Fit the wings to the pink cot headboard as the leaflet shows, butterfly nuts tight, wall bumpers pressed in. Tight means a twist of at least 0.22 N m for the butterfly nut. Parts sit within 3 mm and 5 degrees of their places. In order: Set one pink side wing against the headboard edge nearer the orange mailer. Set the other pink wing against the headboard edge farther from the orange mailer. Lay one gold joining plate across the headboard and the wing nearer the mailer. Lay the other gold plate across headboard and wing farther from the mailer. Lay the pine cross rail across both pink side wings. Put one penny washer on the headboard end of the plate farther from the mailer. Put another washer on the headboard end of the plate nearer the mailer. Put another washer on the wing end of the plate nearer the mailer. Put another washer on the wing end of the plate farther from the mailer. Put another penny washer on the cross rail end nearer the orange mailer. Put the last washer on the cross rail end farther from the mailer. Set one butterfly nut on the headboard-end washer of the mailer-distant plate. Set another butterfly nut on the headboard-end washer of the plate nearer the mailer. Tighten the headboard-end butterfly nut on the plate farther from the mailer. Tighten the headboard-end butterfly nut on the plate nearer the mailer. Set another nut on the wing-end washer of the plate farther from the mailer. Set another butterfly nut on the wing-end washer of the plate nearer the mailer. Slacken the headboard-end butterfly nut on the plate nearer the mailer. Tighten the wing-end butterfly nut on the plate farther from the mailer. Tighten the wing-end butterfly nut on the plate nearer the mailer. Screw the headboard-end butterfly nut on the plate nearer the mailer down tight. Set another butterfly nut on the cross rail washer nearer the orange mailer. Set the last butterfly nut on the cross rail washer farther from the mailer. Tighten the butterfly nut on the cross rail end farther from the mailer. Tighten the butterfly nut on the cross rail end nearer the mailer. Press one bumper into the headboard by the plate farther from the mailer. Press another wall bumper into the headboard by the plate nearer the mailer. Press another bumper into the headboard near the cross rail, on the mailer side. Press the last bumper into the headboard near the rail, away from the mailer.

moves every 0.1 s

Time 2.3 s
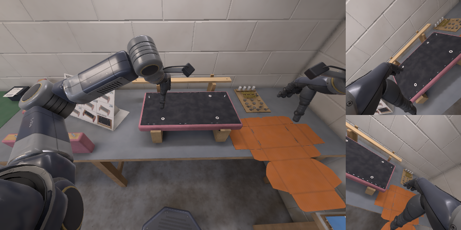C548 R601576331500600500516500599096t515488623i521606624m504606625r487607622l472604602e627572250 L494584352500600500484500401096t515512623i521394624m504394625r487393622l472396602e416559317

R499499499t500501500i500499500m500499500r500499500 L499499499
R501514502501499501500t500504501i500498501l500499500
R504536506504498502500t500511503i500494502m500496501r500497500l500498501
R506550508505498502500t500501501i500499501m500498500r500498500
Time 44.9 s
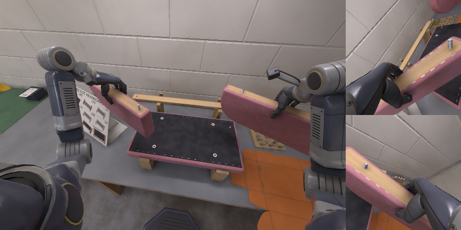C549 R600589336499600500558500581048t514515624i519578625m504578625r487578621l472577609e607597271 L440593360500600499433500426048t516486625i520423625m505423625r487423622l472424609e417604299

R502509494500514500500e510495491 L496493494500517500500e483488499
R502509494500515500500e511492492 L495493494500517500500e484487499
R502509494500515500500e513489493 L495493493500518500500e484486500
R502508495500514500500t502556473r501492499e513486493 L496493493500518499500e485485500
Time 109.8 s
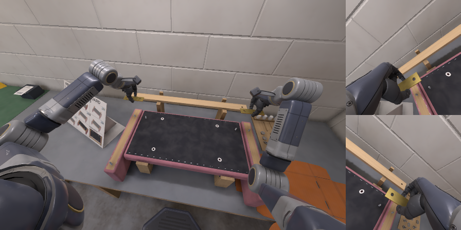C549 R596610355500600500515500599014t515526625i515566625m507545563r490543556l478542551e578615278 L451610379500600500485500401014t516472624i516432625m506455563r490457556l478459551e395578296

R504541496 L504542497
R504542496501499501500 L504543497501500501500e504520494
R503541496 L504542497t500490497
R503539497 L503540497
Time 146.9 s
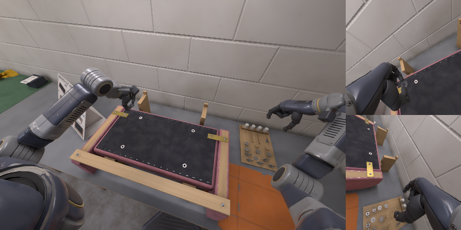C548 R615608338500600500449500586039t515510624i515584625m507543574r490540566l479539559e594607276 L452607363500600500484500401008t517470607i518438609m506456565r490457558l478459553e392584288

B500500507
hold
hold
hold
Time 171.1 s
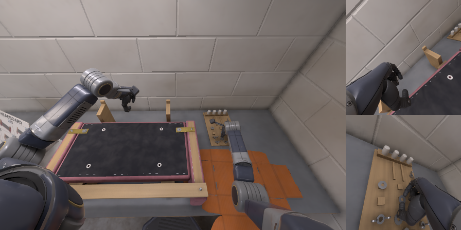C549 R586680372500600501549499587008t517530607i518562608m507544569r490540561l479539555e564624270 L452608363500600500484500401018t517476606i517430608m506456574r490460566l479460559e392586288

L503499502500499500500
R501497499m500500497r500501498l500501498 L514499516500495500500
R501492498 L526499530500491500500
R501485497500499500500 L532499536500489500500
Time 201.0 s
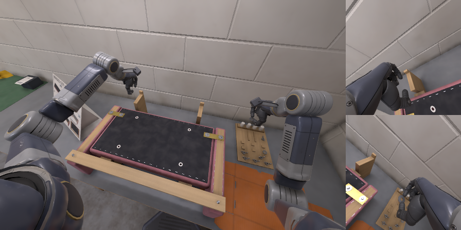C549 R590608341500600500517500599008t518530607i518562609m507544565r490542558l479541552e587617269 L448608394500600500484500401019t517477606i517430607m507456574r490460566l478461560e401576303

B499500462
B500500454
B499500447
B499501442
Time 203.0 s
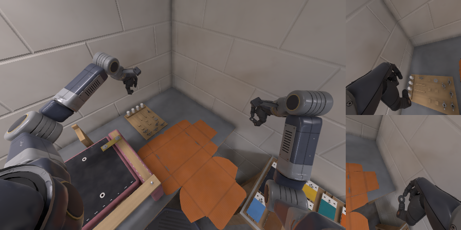C549 R590608341500600500517500599008t518530607i518562608m507544565r490542558l479541552e586617269 L448608394500600500484500401019t517477606i517430607m507456574r490460566l478461560e400576302

B499501455
B499501463
B499500470
B500500478
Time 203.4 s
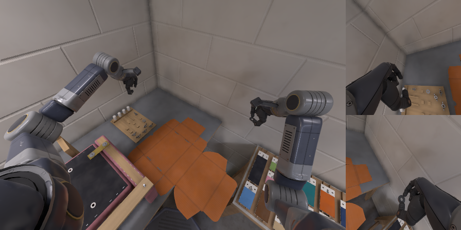C549 R590608341500600500517500599008t518530607i518562608m507544565r490542558l479541552e587617268 L448608394500600500484500401019t517477606i517430607m507456574r490460566l478461560e401576304

B500500486
B500500493
hold
hold
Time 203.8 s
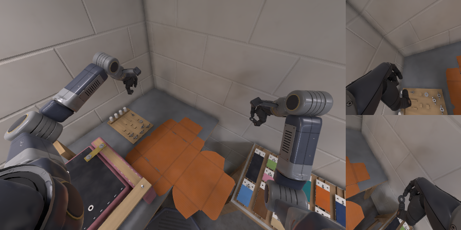C549 R590608341500600500517500599008t518530607i518562608m507544565r490542558l479541552e587617268 L448608394500600500484500401019t517477606i517430607m507456574r490460566l478461560e402576304

L498520499
L497541500
L497549501e504523494
L497548502500499500500e505521494
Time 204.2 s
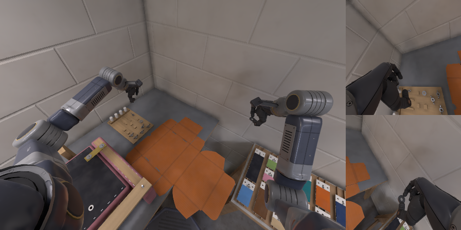C549 R590608341500600500517500599008t518530607i518562608m507544565r490542558l479541552e587617268 L447625395500600500484500401019t517477606i517430607m507456574r490460566l478461560e403584302

L497548501e507521495
L498548500e508520495
L497547500e509520495
L497547500e511519496
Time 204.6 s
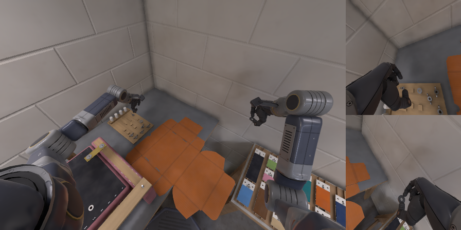C549 R590608341500600500517500599008t518530607i518562608m507544565r490542558l479541552e587617268 L446644395500600499485499401019t517477606i517430607m507456574r490460566l478461560e406593299

L497547501e512517498
L497547501501499500500e514516500
L497547501e516515501
L497544500e516512503
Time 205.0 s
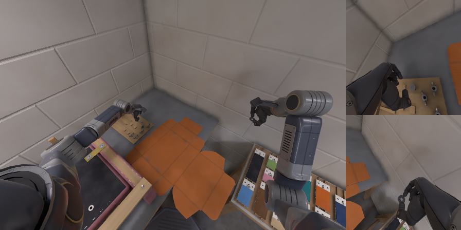C549 R590608341500600500517500599008t518530607i518562608m507544565r490542558l479541552e587617268 L444669396500600500486500401019t517477606i517430607m507456574r490460566l478461560e411600299

L498526499e511507503
L499507499
L500499499
hold
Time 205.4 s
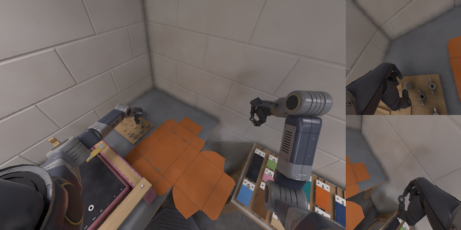C549 R590608341500600500517500599008t518530607i518562608m507544565r490542558l479541552e587617268 L444673397500600500486500401019t517477606i517430607m507456574r490460566l478461560e414602299

hold
hold
hold
L501498500
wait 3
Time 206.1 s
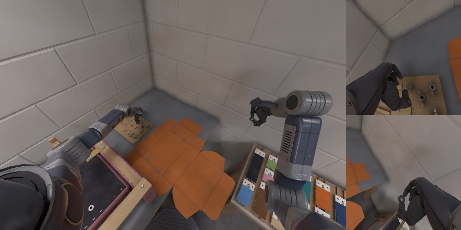C549 R590608341500600500517500599008t518530607i518562608m507544565r490542558l479541552e587617268 L444673397500600500486500401019t517477606i517430607m507456574r490460566l478461560e414602299

L501508498
L501516498
L501515499
L500510499
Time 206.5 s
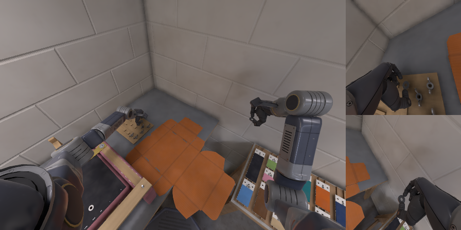C549 R590608341500600500517500599008t518530607i518562608m507544565r490542558l479541552e587617268 L444678397500600500486500401019t517477606i517430607m507456574r490460566l478461560e417604300

L500506498
L500504498
hold
L500500499
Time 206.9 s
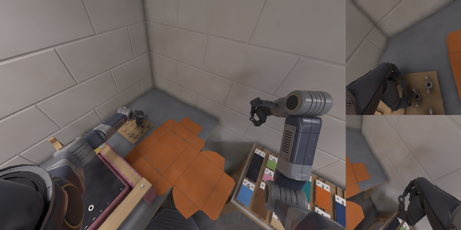C549 R590608341500600500517500599008t518530607i518562608m507544565r490542558l479541552e587617268 L444681397500600500486500401019t517477606i517430607m507456574r490460566l478461560e418605300

Lt500496500i500504500
Lt500495500i500505500
hold
Li501505500
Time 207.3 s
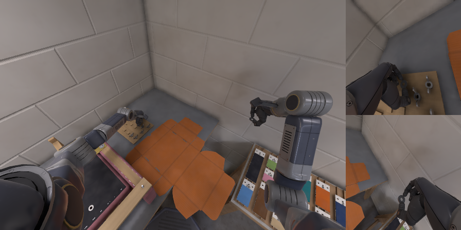C549 R590608341500600500517500599008t518530607i518562608m507544565r490542558l479541552e587617268 L444681397500600500486500401013t517473606i517434608m507456574r490460566l478461560e418604300

Li501505500
Lt501498500i501505500
Lt501497501i500500499
Lt500496500
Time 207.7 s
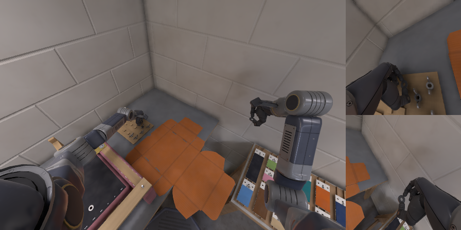C549 R590608341500600500517500599008t518530607i518562608m507544565r490542558l479541552e587617267 L444681397500600500486500401009t518471606i518437608m507456574r490460566l478461560e418604300

L500499498t500500499i500502499
Lt500499499i501506499m500500498r500500498l501500498
Lm500500497r500500497l501500497
Lt500497499m500500497
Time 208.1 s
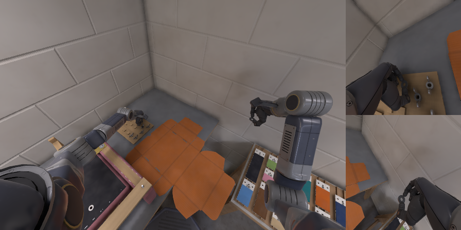C549 R590608341500600500517500599008t518530607i518562608m507544565r490542558l479541552e587617268 L444681397500600500486500401009t518471607i518438608m507456572r490460564l479461558e418604300

Lm500500497r500500497l501500497
Lm500500497r500500497
Lt500497498m500500497l500500498
R502500500 L500499499m500500497r500500497l500500498
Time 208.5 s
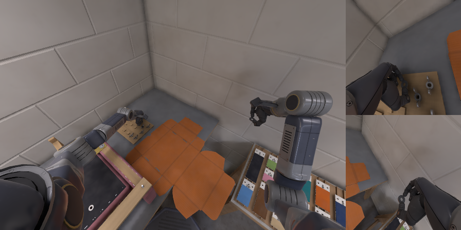C548 R590608341500600500517500599008t518530607i518562608m507544565r490542558l479541552e587617268 L444681397500600500486500401009t518470607i518438608m507456569r490460561l479461555e418604300

R512499502 L500496499
R523499504 L500492499m500500497r500499498l500499498
R527499505 L500485497
R526499504 L500478494
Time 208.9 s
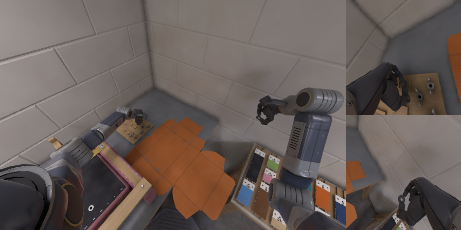C549 R599608343500600500517500599008t518530607i518562608m507544565r490542558l479541552e590615268 L444676396500600500486500401009t518470607i518437608m507456565r490459558l479460553e416604299

R515498502 L499466488m500499499r499499499l500499499e480493491
R505499499 L498455482
R500499498 L497450479
L497449479
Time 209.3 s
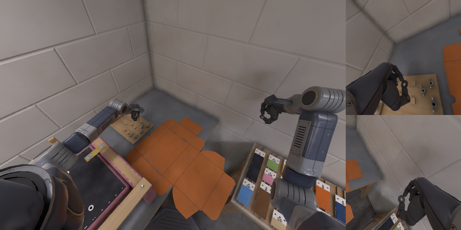C549 R602608344500600500517500599008t518530607i518562608m507544565r490542558l479541552e592614268 L443656389500600501486501401009t518470607i518437609m507455564r490459558l478459552e406601293

L497449480499501500500e480486491
L498450480e481483494
Ri501495498 L498450480e484483494
L498449480e485482495
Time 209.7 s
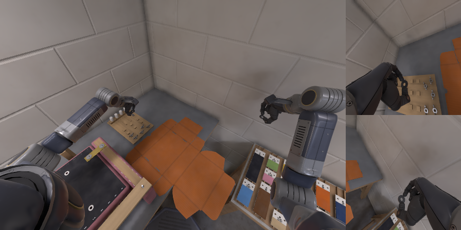C549 R602608344500600500517500599008t518530607i518562608m507544565r490542558l479541552e591614268 L442634380500600501485500401009t518470607i518437609m507455564r490459558l478459552e397595288

L498449479e486481497
L498449479499501500500e487480498
L498449480e488478499
L498453481e490479500
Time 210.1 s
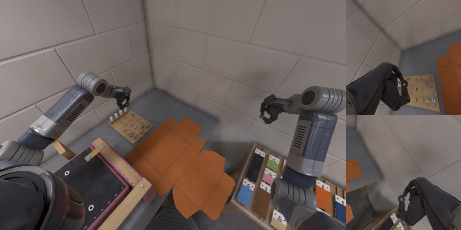C548 R602608344500600500517500599008t518530607i518562609m507544565r490542558l479541552e591614268 L441612372500600500485500401009t518470607i518437609m507455564r490459558l478459552e391586286

L499471488e495487501
Le499495502
L501499499
hold
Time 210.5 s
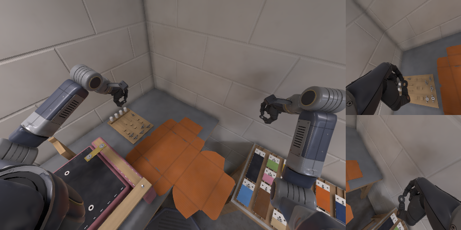C549 R602608344500600500517500599008t518530607i518562609m507544565r490542558l479541552e591614268 L441608370500600500485500401009t518470607i518437609m507455564r490459558l478459552e390583286

hold
hold
hold
R500499498
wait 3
B497500504
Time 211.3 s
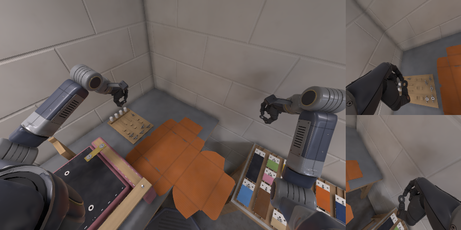C549 R602608344500600500517500599008t518530607i518562609m507544565r490542558l479541552e591614268 L441608370500600500484500401009t518470607i518437609m507455564r490459558l478459552e390583286

B492500513
B485501523
B480501531
B474501539
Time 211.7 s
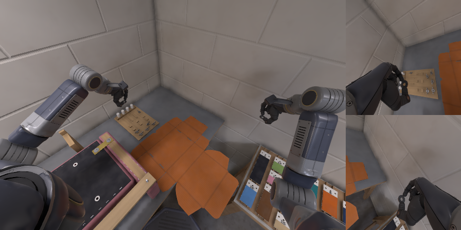C549 R602608343500600500517500599008t518530607i518562609m507544565r490542558l479541552e591614267 L441608369500600499484499401009t518470607i518437609m507455564r490459558l478459552e389583285

B469500547
B465500555
B461500561
B458500566
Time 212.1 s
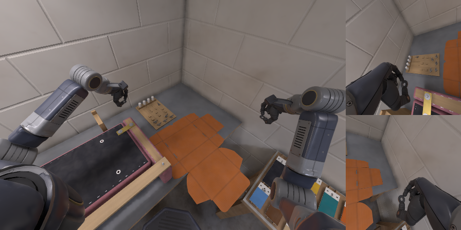C549 R602607343500600500517500599008t518530607i518562609m507544565r490542558l479541552e590614268 L441608369500600500484500401009t518470607i518437609m507455564r490459558l478459552e388583281

B455500571
B453500575
B451500577
B449499578
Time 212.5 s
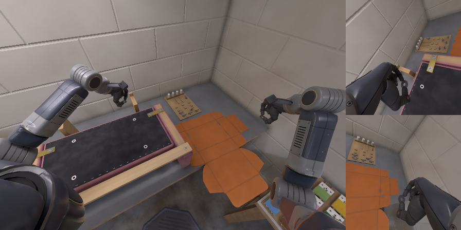C549 R602607343500600500517500599008t518530607i518562609m507544565r490542558l479541552e592614268 L441608369500600500484500401009t518470607i518437609m507455564r490459558l478459552e390583286

B449499579
B450499579
B451500577
B453500573
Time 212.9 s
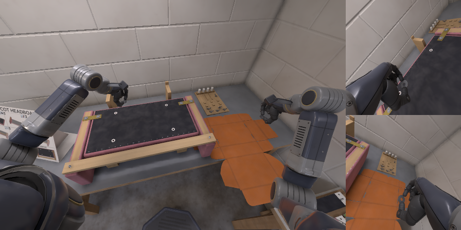C548 R602607344500600500517500599008t518530607i518562609m507544565r490542558l479541552e592614268 L441608370500600500484500401009t518470607i518437609m507455564r490459558l478459552e390583287

B456500569
B459500565
B462500559
B466500552
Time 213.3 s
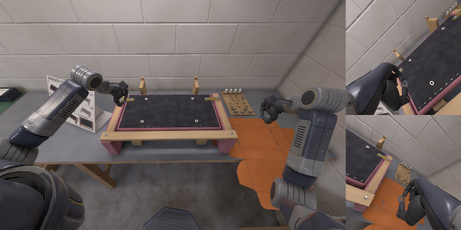C548 R602607344500600500517500599008t518530607i518562609m507544565r490542558l479541552e592614269 L441608370500600500484500401009t518470607i518437609m507455564r490459558l478459552e390583287

B471500545
B476501538
B482501529
B488501520
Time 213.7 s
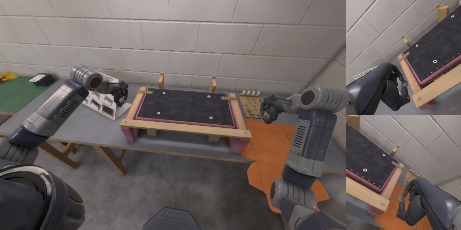C548 R602607344500600500517500599008t518530607i518562609m507544565r490542558l479541552e592614269 L441608370500600500484500401009t518470607i518437609m507455564r490459558l478459552e390583287

B493500511
hold
hold
hold
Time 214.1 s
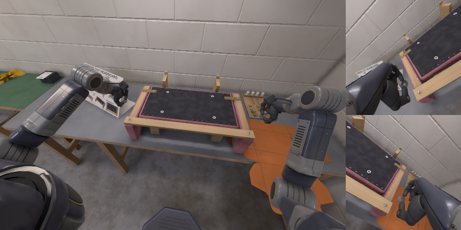C548 R602608344500600500517500599008t518530607i518562609m507544565r490542558l479541552e591614269 L441608370500600500484500401009t518470607i518437609m507455564r490459558l478459552e390583287

hold
hold
R500521499 L497521497
R501544501 L496544498
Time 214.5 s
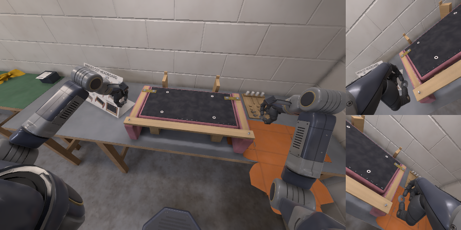C548 R602611344500600500517500599008t518530607i518562609m507544565r490542558l479541552e590616267 L440612370500600499484499401009t518470607i518437609m507455564r490459558l478459552e390585285

R502552501 L496552499e505527485
R502549501 L496550499e506523486
R501541501 L497541498e506519488
R501529500 L498529498
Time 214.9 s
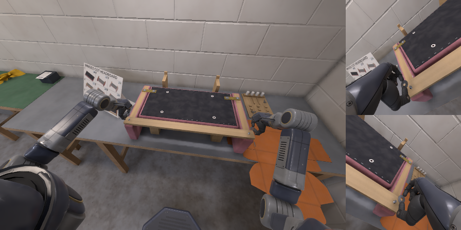C549 R603633345500600500517500599008t518530607i518562609m507544565r490542558l479541552e582624257 L439633369500600499484499401009t518470607i518437609m507455564r490459558l478459552e393596278

R500519498 L499519498
R500511498 L500511498500499500500
R501505499 L500504499
hold
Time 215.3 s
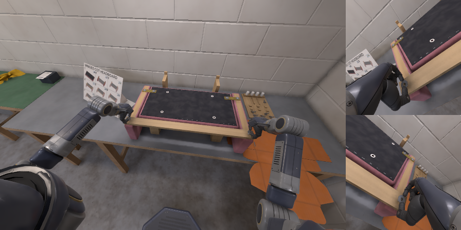C548 R603639345500600500517500599008t518530607i518562609m507544565r490542558l479541552e580626255 L438639369500600499485499401009t518470607i518437609m507455564r490459558l478459552e394599277

R500499499
hold
R500499499500499500500
hold
R500500499 L500500500
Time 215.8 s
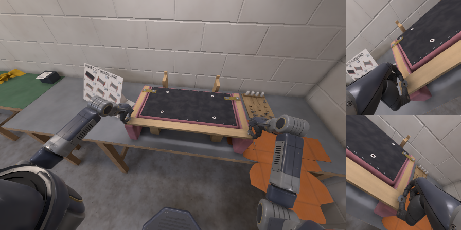C548 R603639345500600500516500599008t518530607i518562609m507544565r490542558l479541552e580626255 L438639369500600499485499401009t518470607i518437609m507455564r490459558l478459552e394599277

R500502500 L500502501
R500503501 L500503501
R500503500 L500503500
R500503499 L500503499
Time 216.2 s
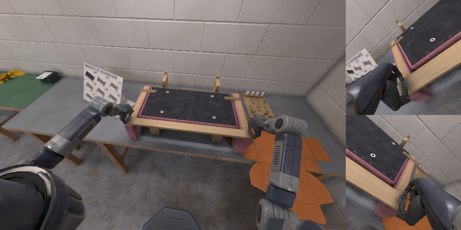C548 R603640345500600500516500599008t518530607i518562609m507544565r490542558l479541552e580626255 L438641370500600499485499401009t518470607i518437609m507455564r490459558l478459552e394600277

R500504499 L500503498
R500505499 L500502499
hold
hold
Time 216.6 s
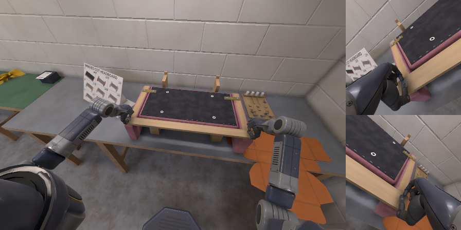C548 R603641345500600500516500599008t518530607i518562609m507544565r490542558l479541552e580626255 L438642370500600499485499401009t518470606i518437609m507455564r490459558l478459552e395600277

hold
Lt499498498r500499500
Rt500503498i500496498
Rt500501499i500499499 L500500499
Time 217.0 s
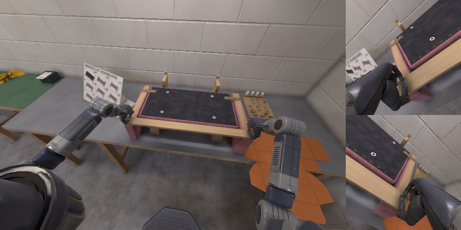C548 R603641345500600500516500599008t518530607i518562608m507544565r490542558l479541552e580626255 L438642370500600499485499401009t518470606i518437609m507455564r490458558l478459552e395600277

R500501499t500499500i500501500 L500501499t499498499i500504498
R500502499t500497500i500502500 L500501499t500499500i500501500
Rt500499500i500501500 L500501499t500501500i500499500
Rt499495500i499506500m500499503r500500502l500499502 Lt500503500i500498500
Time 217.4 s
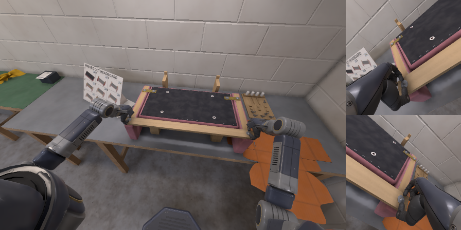C549 R603642345500600500516500599011t518528607i518563608m507544565r490542558l479541552e579626254 L438643370500600499485499401009t517470606i518437609m507455564r490458558l478459552e395601277

Ri499507500m500499506l500500503 Lt500504500i500496500
Ri499506499m500499507r500499506l500499503 Lt500506500i499493499m500501504r500501503l500501502
R501500499m500500506 Lm500500506r500501505l500501504
Rr500499505l500500502 Li499497499m500500506l500501503
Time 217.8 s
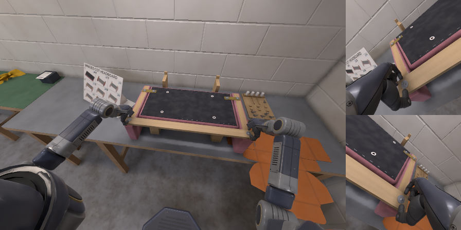C548 R603642345500600500516500599017t517524607i517570607m507543573r490541563l479540555e579626254 L438643370500600499485499401019t517476606i517430608m507456569r490459561l478460555e395601277

R500498499r500500502l500500502 L501498499m500500505r500500503
R500490499r500500502 L501490499m500501504r500500502l500500502
R499481500500499500500t500500499m500500501l500500502 L505481499500501500500t500499500r500500502
R493475503500493500500 L520478500500502500500r500500502e500489516
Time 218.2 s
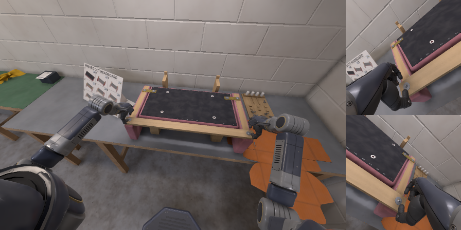C548 R602636346500600500514500599018t517524606i517570607m507543574r490541566l478540558e581625256 L440637370500600499484499401018t517476606i517430608m507457573r490459564l478460557e394599278

R487472507500487500500t500501499l501499502 L536479501500504500500i500501500r500501502l501501503e505489524
R485473510500484500500t500503499i500497499m500500499r500500499l501499500 L546480501500505500500l501500501e510491529
R485475511500483500500t500500501i500500501m499500500r500499500l500499501 L548481502500505500500l501501502e514491531
R484475510500483501500t500502500i500498500m500500499r500500499 L548481502501505500500e517490532
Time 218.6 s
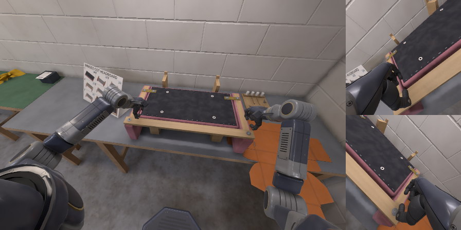C549 R595625351501600500489500599016t517525606i517569608m506543574r490540566l479539559e586620264 L460629371500600499477499403017t517476606i517431608m507457574r490460566l479461559e398595290

R484474509500483501500t500499501i500500501m500500501r500500501l500500501 L548482501501505500500e519489531
R484474509501483500500t500502499i500497499m500500499r499500500l500501500 L547482500500505500500t500499500m500500501e523489532
R484475510501483500500t500499500i500499500m500500501r500500501 L547482501500505500500t499500500e525488531
R484476510500483500500t500502499i500497499m500500499r500500499 L547482501500505500500t500497499i501503499m500500499r500500499l500499499e527487530
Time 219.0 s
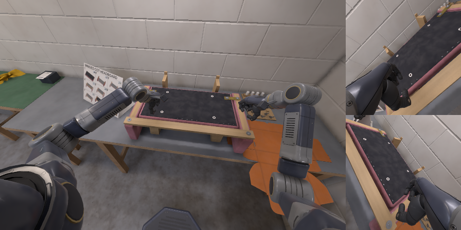C549 R588614355501600500463500593014t517526606i517567607m506543574r490540566l478539559e591612272 L481621372499600500470500405017t517475606i517431608m507457574r490460566l479461560e408590304

R484475510500483500500t500499500i500500501m500500501r500500501l501500500 L547482501500505500500t499500500i500501500m499500500r500500501l500499500e528486528
R483474509500483501500t500502500i500498500m500500499r500500499l501500499 L547482501500505499500t500498499i500502499m500500499r500500499l500500499e531486526
R483474509500483501500t500500501i500500501m500500501r500500501l500499500 L547482501501505499500t500501500i500500501m500500501r500500501l500500501e533485524
R483475510500483500500t500502500i500497499m500500499r500500499 L547482501501505500500t500500501
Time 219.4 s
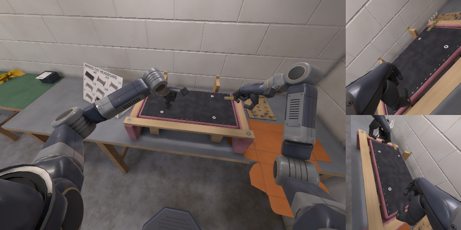C549 R581603360500600500440500580013t517527606i517566608m506543574r490540566l479539559e593602282 L503613373500600500462500407015t517474606i517433608m506457574r490460566l478461559e421583315

R485477509500485500500t500501500i500501500m500500501r500500501l500500501 L547482501501505500500t500501501
R491485505500491500500i500501500 L547482501500505500500t500499501
L546482501500505500500i500501500e539482514
L546482501501505499500e538481511
